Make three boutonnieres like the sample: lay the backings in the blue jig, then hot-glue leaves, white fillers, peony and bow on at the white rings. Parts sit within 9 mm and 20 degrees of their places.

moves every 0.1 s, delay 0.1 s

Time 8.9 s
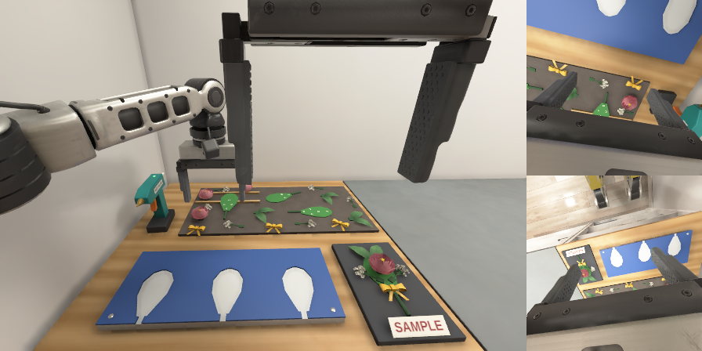C524 R512516286500600500400500496110e580477266 L472562356500600500400500496110e431518297 E498524

hold
R500498500 L500498500
R500492500e500492500 L500492500e500492500
R500485500e500484500 L500484500e500484500
R500478500e500479500 L500478500e500479500
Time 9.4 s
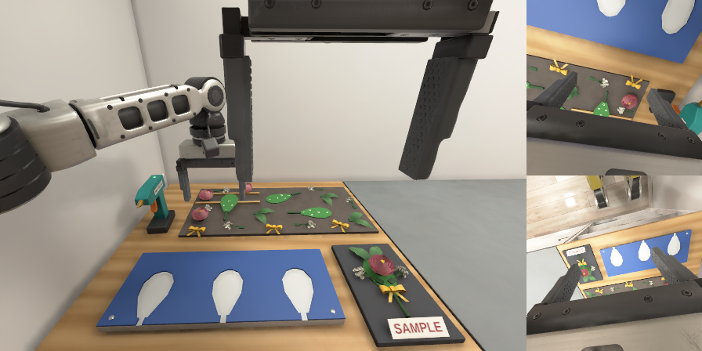C524 R512516286500600500400500496110e579477266 L472562356500600500400500496110e431518297 E498524

R500474500e499478500 L500474500e501477500
R500474500e499477500 L500474500e501476500
R500476500e499477500 L500476500e501477500
R500479500e500478500 L500479500e500478500
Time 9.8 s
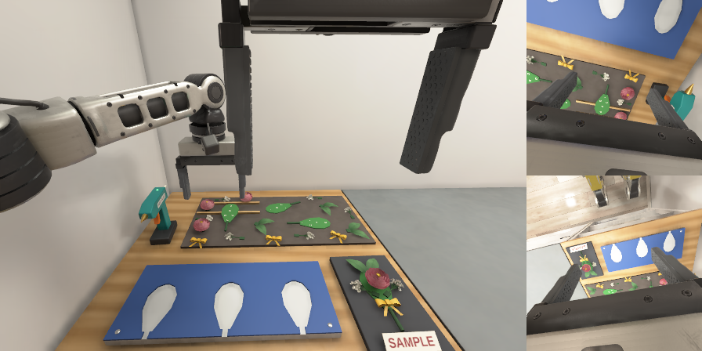C524 R512514286500600500400500496110e579478266 L472560356500600500400500496110e432519297 E498524

R500479500e500478500 L500479500e500478500
R500479500e500478500 L500479500e500478500
R500478500e500478500 L500479500e500479500
R500479500e500479500 L500479500e500479500
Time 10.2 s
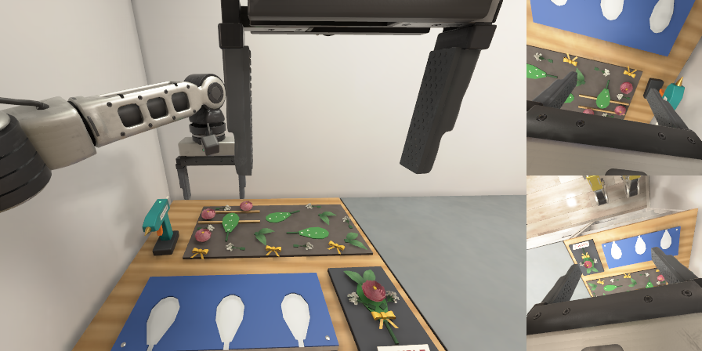C524 R512515286500600500400500496110e579478266 L472560356500600500400500496110e432519297 E498524

R500482500e501480500 L500482500e499480500
R500487500e502481501 L500487500e498483500
hold
hold
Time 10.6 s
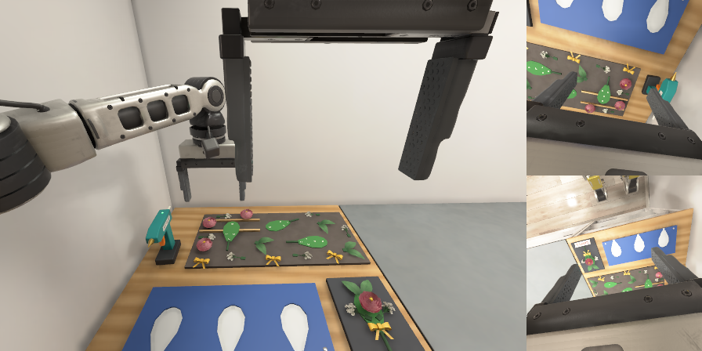C524 R512516286500600500400500496110e579477266 L472562356500600500400500496110e431519297 E498524

hold
hold
L500498500
B499500500
